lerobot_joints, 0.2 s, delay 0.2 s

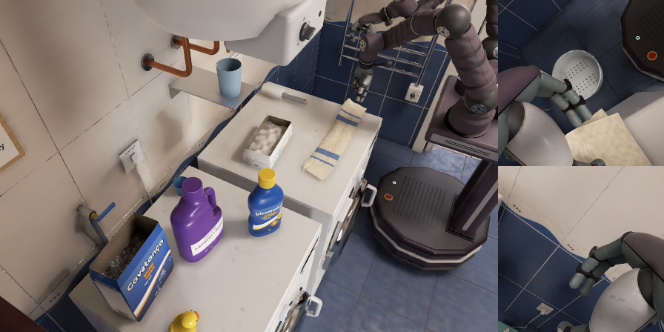R joints -23 15 -8 129 -110 25 109, 600 -91 1020, 17 0 -98, 98 0 17, 40, tips 15 14 139, 24 70 141, 6 70 141, -9 32 70, -22 32 63. L joints 3 27 22 121 -37 45 -42, 491 171 898, -1 54 -84, -3 84 54, 48, tips 15 -11 140, 24 -74 141, 6 -74 141, -9 -32 70, -22 -32 63. Torso joints 506. Camera 244 1578 1899, 34 -59 -73, -87 -50 0
{"right_j1.pos": -22.6, "right_j2.pos": 14.6, "right_j3.pos": -7.9, "right_j4.pos": 129.4, "right_j5.pos": -109.6, "right_j6.pos": 24.5, "right_j7.pos": 108.9, "right_grip.pos": 35, "right_thumb_x.pos": 15.1, "right_thumb_y.pos": 14.4, "right_thumb_z.pos": 139.4, "right_index_x.pos": 23.5, "right_index_y.pos": 70.0, "right_index_z.pos": 140.9, "right_middle_x.pos": 6.0, "right_middle_y.pos": 69.5, "right_middle_z.pos": 140.6, "right_ring_x.pos": -8.9, "right_ring_y.pos": 32.3, "right_ring_z.pos": 70.3, "right_little_x.pos": -22.1, "right_little_y.pos": 31.7, "right_little_z.pos": 62.6, "left_j1.pos": 2.9, "left_j2.pos": 26.7, "left_j3.pos": 22.1, "left_j4.pos": 121.0, "left_j5.pos": -37.1, "left_j6.pos": 44.8, "left_j7.pos": -42.2, "left_grip.pos": 42, "left_thumb_x.pos": 15.0, "left_thumb_y.pos": -10.7, "left_thumb_z.pos": 139.7, "left_index_x.pos": 23.7, "left_index_y.pos": -73.8, "left_index_z.pos": 140.9, "left_middle_x.pos": 6.1, "left_middle_y.pos": -73.8, "left_middle_z.pos": 140.8, "left_ring_x.pos": -8.9, "left_ring_y.pos": -32.1, "left_ring_z.pos": 70.1, "left_little_x.pos": -22.2, "left_little_y.pos": -31.7, "left_little_z.pos": 62.5, "t1.pos": 505.8}

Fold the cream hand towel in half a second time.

{"right_j1.pos": -22.6, "right_j2.pos": 14.6, "right_j3.pos": -7.9, "right_j4.pos": 129.4, "right_j5.pos": -109.6, "right_j6.pos": 24.5, "right_j7.pos": 108.9, "right_grip.pos": 36, "right_thumb_x.pos": 15.2, "right_thumb_y.pos": 14.1, "right_thumb_z.pos": 140.3, "right_index_x.pos": 23.8, "right_index_y.pos": 70.5, "right_index_z.pos": 140.1, "right_middle_x.pos": 6.0, "right_middle_y.pos": 70.0, "right_middle_z.pos": 140.5, "right_ring_x.pos": -8.8, "right_ring_y.pos": 32.3, "right_ring_z.pos": 70.4, "right_little_x.pos": -22.2, "right_little_y.pos": 31.4, "right_little_z.pos": 63.0, "left_j1.pos": 2.1, "left_j2.pos": 27.4, "left_j3.pos": 22.3, "left_j4.pos": 121.2, "left_j5.pos": -37.6, "left_j6.pos": 44.9, "left_j7.pos": -42.0, "left_grip.pos": 43, "left_thumb_x.pos": 15.0, "left_thumb_y.pos": -10.5, "left_thumb_z.pos": 139.7, "left_index_x.pos": 23.7, "left_index_y.pos": -73.8, "left_index_z.pos": 141.0, "left_middle_x.pos": 5.9, "left_middle_y.pos": -74.4, "left_middle_z.pos": 140.3, "left_ring_x.pos": -8.9, "left_ring_y.pos": -32.1, "left_ring_z.pos": 70.2, "left_little_x.pos": -22.5, "left_little_y.pos": -32.0, "left_little_z.pos": 62.6, "t1.pos": 505.8}
